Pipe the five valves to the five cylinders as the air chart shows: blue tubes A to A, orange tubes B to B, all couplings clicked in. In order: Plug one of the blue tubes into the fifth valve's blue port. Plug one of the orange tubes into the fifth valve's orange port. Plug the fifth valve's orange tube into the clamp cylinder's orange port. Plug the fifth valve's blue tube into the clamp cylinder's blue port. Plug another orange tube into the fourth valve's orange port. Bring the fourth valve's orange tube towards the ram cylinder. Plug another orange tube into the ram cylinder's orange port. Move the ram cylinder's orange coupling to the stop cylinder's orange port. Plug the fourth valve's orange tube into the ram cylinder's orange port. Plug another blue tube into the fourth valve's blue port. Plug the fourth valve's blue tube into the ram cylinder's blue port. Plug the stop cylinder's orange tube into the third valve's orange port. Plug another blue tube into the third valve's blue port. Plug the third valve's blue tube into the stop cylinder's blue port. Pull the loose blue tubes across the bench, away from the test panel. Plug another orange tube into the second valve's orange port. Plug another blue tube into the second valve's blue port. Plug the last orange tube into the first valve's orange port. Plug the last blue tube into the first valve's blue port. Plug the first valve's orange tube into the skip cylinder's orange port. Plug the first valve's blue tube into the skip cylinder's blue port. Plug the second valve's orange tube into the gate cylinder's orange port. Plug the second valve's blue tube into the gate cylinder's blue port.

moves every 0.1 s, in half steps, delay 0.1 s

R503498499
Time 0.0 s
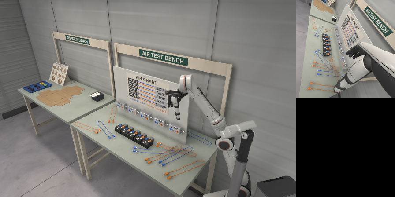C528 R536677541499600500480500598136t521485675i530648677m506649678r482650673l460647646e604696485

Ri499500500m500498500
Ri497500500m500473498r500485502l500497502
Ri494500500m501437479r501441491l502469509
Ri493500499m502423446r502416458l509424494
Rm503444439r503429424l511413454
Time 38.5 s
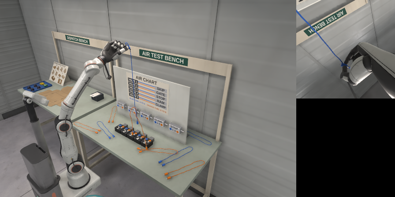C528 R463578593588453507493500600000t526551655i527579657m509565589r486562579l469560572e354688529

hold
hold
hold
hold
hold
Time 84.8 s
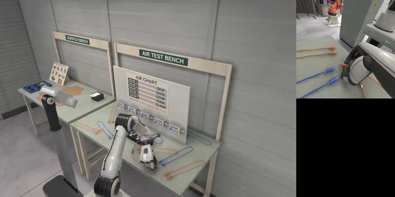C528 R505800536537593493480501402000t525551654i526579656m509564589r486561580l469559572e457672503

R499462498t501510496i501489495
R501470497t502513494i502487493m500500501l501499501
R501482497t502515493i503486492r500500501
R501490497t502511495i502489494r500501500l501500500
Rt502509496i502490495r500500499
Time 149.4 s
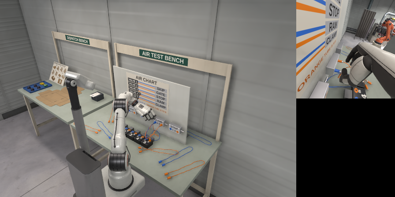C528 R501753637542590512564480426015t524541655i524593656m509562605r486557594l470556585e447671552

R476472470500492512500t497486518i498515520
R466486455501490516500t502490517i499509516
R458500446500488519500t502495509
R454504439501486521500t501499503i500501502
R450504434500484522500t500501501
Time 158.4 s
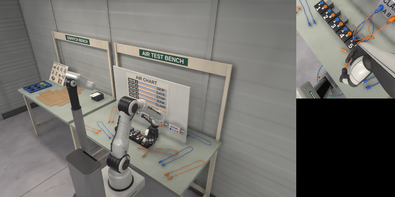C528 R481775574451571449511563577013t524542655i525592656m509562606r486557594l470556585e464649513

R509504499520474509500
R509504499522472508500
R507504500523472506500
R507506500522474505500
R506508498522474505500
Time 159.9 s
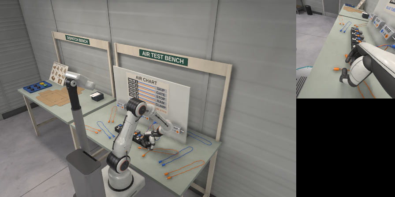C528 R488788577472593476443505582013t524542655i525592656m509562606r486557594l470556585e477655518

R502536499503496505500
R501524497
R501512497
R499502498500500500500
hold
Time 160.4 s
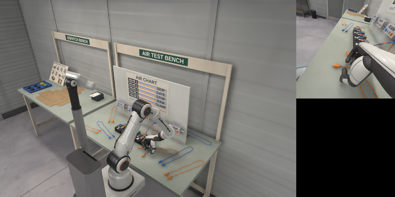C528 R489796577470593478440499580013t524542655i525592656m509562606r486557594l470556585e483660523

hold
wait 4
R498498497
hold
R499498498
hold
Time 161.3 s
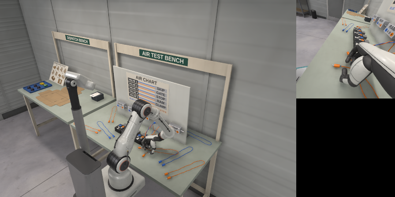C528 R489796577470593478439499580013t524542655i525592656m509562606r486557594l470556585e483660523

R498498497
R487500487
R473504477
R469510475
R473516477499502498500
R483522485
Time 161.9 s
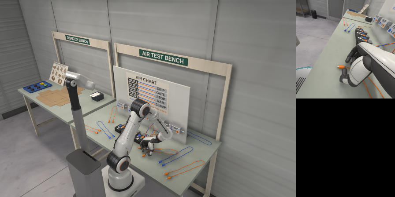C528 R483798573470593478440500580013t524542655i525592656m509562606r486557594l470556585e481659521

R491524489500500500500
R497518495
R498512497
R499506498
hold
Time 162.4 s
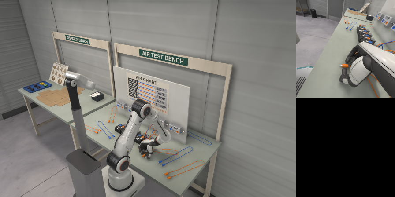C528 R482803571470593478440500580013t524542654i525591656m509562606r486557594l470556585e483660523

R499502498
hold
hold
Rt500505500i500495500
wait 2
Rt500502500i501496500
Ri501496501
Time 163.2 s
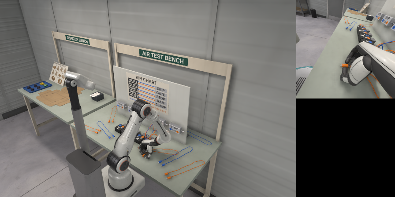C528 R482803571470593478440500580006t525547654i525587656m509561605r486557594l470556585e483660523

Ri500496501
Rt500502501i500496501
Rt499503500i500495500
Rt500504500i500498500
Rt500502498i501497498m500500499r500500498l500500499
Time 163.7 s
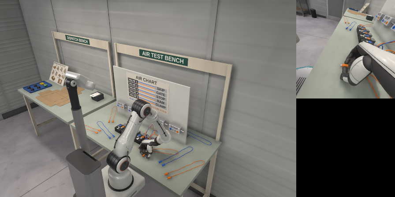C528 R482803571470593478440500580001t525549655i526582657m509561605r486557594l470556585e483660523

Rt500506497i501493496m500500496r500500496l501500496
Rt501510495i502490494m500499495r500500496
Rt500506498i501494497m500500495r500500496l501501496
Rt500507497i501494497m500500495r500500496l501501496
Rt500503499i500497499m500500495r500500496
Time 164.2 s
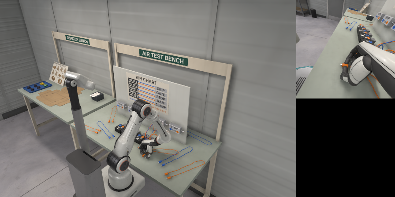C528 R482803571470593478440500580000t525550654i526580655m509561600r486557589l470556580e483660523

Rt500505498i500496498m500500496r500501496l501501497
Rt500503499i500498499m500500496r500501496l500501497
Rt500504498i501496498m500500496r500501496l500501497
Rt500503499i501497499m500500496r499501496l500501497
Rt500504499i501496499m500501497r499501497l500501497
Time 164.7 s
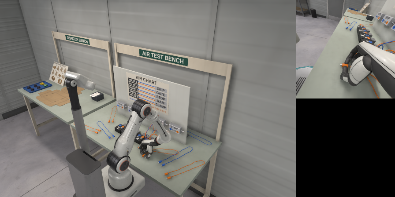C528 R482803571470593478440500580000t525550654i526581656m509561593r486558583l470558575e483660523

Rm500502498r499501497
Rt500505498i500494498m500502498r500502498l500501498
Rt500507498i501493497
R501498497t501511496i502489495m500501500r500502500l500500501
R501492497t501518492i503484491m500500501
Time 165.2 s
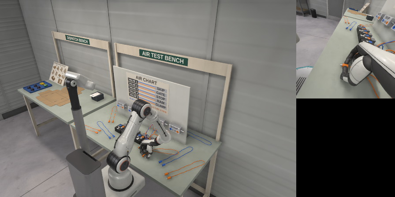C528 R482803571470593478440500580001t525550654i526580656m509564589r486560580l469559572e483660523

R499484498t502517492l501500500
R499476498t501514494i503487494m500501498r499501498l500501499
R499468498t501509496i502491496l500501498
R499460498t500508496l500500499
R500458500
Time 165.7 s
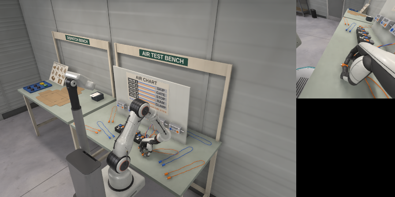C528 R482797571470593478440500580000t525551654i527579656m509565588r485561579l468560572e480658520

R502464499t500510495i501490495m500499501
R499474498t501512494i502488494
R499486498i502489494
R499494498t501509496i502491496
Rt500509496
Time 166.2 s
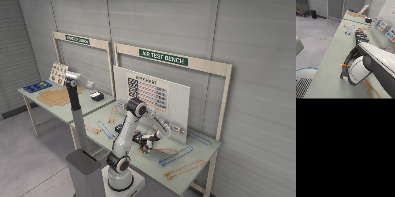C528 R482791571470593478440500580000t525551654i526579657m509564589r485561579l468560572e476654516

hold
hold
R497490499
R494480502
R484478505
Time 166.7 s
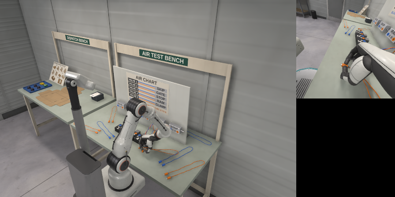C528 R481789571470593478440500580000t525551655i527579657m509564589r485561579l468560572e476654516

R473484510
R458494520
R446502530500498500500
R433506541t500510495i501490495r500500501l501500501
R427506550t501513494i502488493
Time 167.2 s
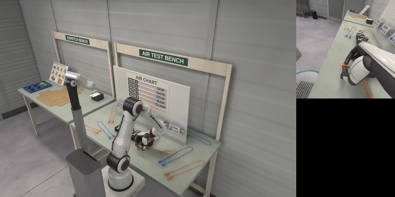C528 R471787577471593477439501579000t525551655i527579657m509564589r485561579l468560572e470652516

R431498559503500501500t501515493i502486492
R435488566t501517491i503484490
R443472570503498501500t502519490i504483489
R455458570t502521489i504481488
R470442567504500502500
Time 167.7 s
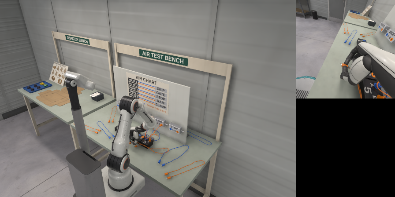C528 R453784595471593476438501578000t525551655i526579657m509564589r485561580l468560572e464653523

R484430563
R498428552
R507438536501500502500t502518490i503482489r500500499
R511450521t502520488i503480487
R510464512t501519489i503482489
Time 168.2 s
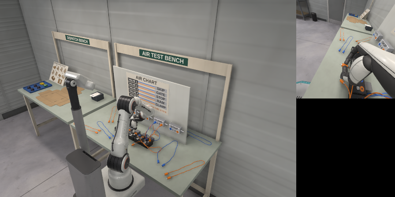C528 R451767609471593477437500578000t526551655i526579657m509564589r485561579l468560572e460652523

R506478506t501518490i503483490
R504486502t500513493i500487493m500501499r500501498l500500499
R502494499t501510495i494490494
Rt504509495r500501499
Rt505512494i500489493l501500500
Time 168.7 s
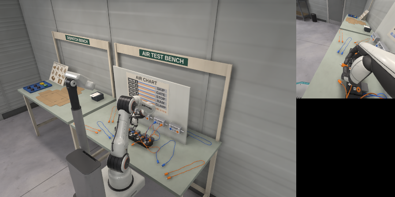C528 R452763610470593477438500578000t522551655i527579657m509565588r486562578l468560571e460652522

Rt504510495i501492495r500500501
Rm500499501
Rl501500501
R501498497502500499500
R503498498504502495500
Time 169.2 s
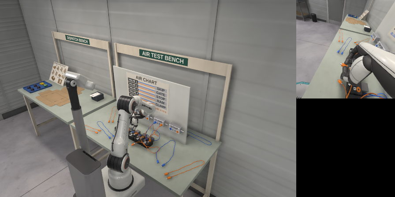C528 R452763610470593477438500578000t524550655i526579657m509564589r486561579l468560572e460652522

R504496500507504488500
R506496498511506481500
R509496499515508476500t503511494i502491495
R512498500520508473500
R513498501522510471500t503514493i502489494
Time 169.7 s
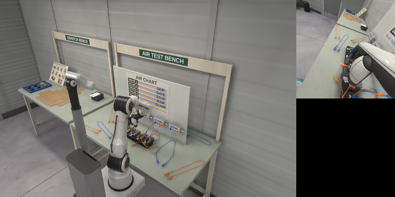C528 R455764612484598487442501581000t525550655i526579657m509564589r486562579l469560572e456649516

R513498501519512471500t503516492i502487493
R513496501519512471500t503518491i503485491
R516496502521510470500t504520490i504483490
R516498502521510470500t504522488i504481488
R516500502521512470500i504481489
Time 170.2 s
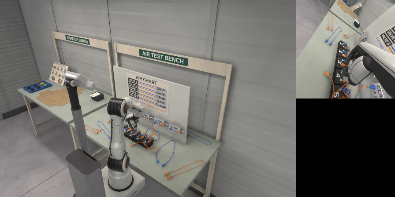C528 R459764614507600503450501587000t525551655i526579657m509564589r486562579l469560572e449645502

R518500502521512470500
R518498502521512470500
R519498504519510471500
R519500504518510469500
R519502504518510469500
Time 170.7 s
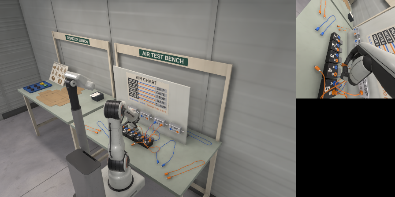C528 R467764616537591519461496592000t525551655i526579657m509564589r486562579l469560572e446644493

R518500505516510470500
R519500507516508470500
R519504504515508469500
R518502505515508469500
R518502505514508470500
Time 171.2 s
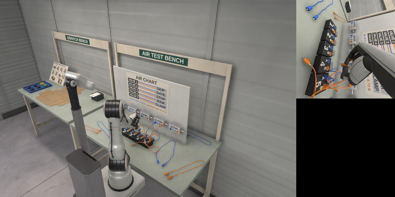C528 R472763618560576527468493594000t525551655i526579657m509564589r486562579l469560572e445644495

R518504505513506468500
R517506504510506467500
R515506505510506467500
R514508503508504468500
R512512504506502472500
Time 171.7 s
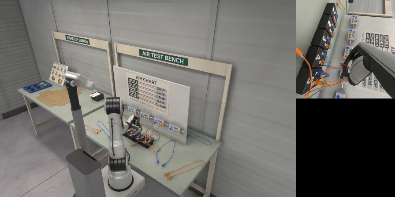C528 R479763620582550529472491595000t525551655i526579657m509564589r486562579l469560572e443646508

R509514503504502476500
R508516502501502483500
R504516500500500488500
R503514498498500494500t504519489i503483489
R501508497t504515492i503487492m500501499r499500499l500500499
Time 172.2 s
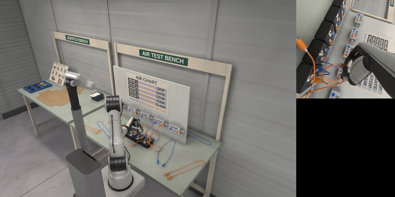C528 R481767621589535529471494596000t525551655i526579657m509564589r486562579l469560572e441650521

R501504497t503510495i499490494m500501498r499501498
Rt502509495m500501499r500501499
Ri498491495l501500500
Rt503510495i500492496m500499501r500500501
hold
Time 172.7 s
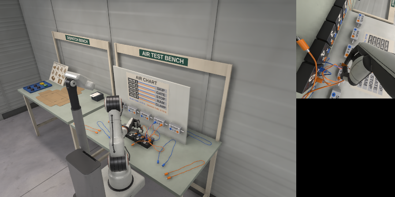C528 R481768621589535529471494596000t525550655i526579657m509565588r486562578l468560571e440651523

hold
hold
R502498499
hold
hold
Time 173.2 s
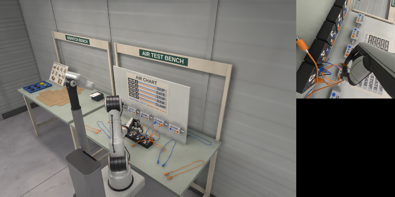C528 R481768621589535529471494596000t525550655i526579657m509564588r486562579l468560571e441651523

hold
R503512498500500493500
R504530500500500488500
R506548501500500486500t503512494i502492495m500500501l501499501
R504556500502500484500t503514493i502489494
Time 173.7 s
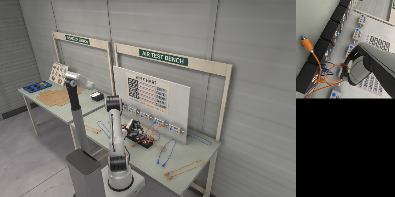C528 R482772621591530528471496596000t525550655i526579657m509564588r486562579l468560571e440653528

R503552498501500487500t503516492i502487493
R502540499500500493500t504518491i503485492
R501526497500500496500t504520490i504484491
R501518497t504519490i503484491
R501512497t502514493i499487493m500501498r500500498l500501499
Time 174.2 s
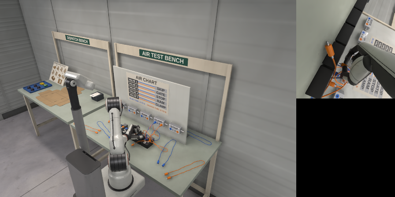C528 R482783621593522528471498596000t526551655i533579657m509564589r486562579l469559572e437664544

R501510497t502509495i495490494
R501508497i501492496m500500499r500500499
R501506497
R501506497t503512494i502490495m500499501r500500501l501500501
R500508496t503514493i502488493m500500501
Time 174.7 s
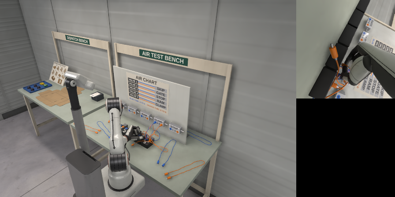C528 R482785621593522529471498596000t526551655i526579657m509564588r486562578l468560571e437666546

R500508496t504516492i503486492
R500508496t504518491i503484491
R500508496t505520489i504482489
R500510496t505521489
hold
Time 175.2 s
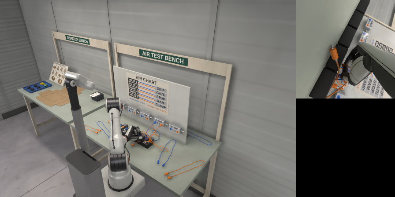C528 R481785621593522529471498596000t525551654i526579657m509564589r486562579l469560572e436667547

hold
R504508495
hold
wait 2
R502504496
R502500496
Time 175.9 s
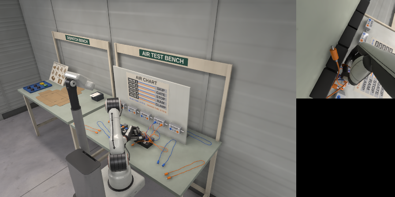C528 R481785621593522529471498596000t524552654i526579657m509564589r486562579l469560572e436667547

R503498498
R502494499
R501492497
R501492497t503519490i503483490
R501494497t503514492i503487492m500500499r499500499l500500499
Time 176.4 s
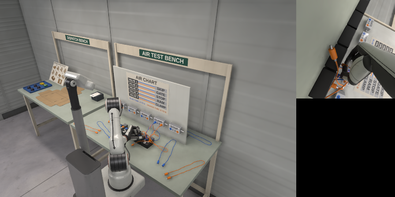C528 R481784621593522528471498596000t526552654i526579657m509564589r486562579l469560572e436666546

Rt501510495i500490495m500501498r499501498
Rt501509495m500500499r500500499
R502498499i500491495l501500500
Ri502492495m500499501l501500501
hold
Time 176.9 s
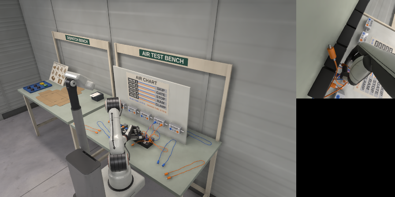C528 R481784621593522528471498596000t526551655i526579657m509564587r486562578l468560571e436665545

hold
R500498496
R498498494501500502500
R497498492
hold
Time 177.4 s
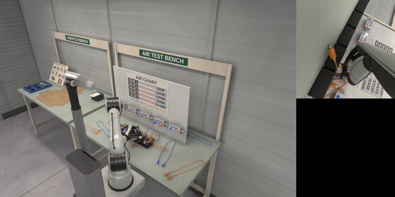C528 R481784621593523528471498596000t527551654i526580657m509564588r486562579l468560572e436665545

R500502496499500503500
R501506497
R502508496500500500500
R502510499
R501510497i501490495m500500501r500500501
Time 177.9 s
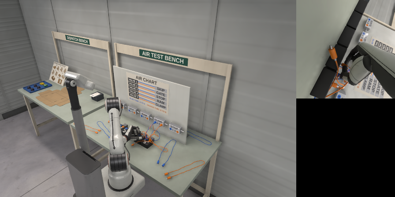C528 R481785620593524528471498596000t526551654i526580657m509564588r486562579l468560572e436665545

R502510496t502512494i502488494l501499501
R502508496t503515493i503486493
Rt503517491i503485491
Rt504518490i503482490
Rt504520489i503480488
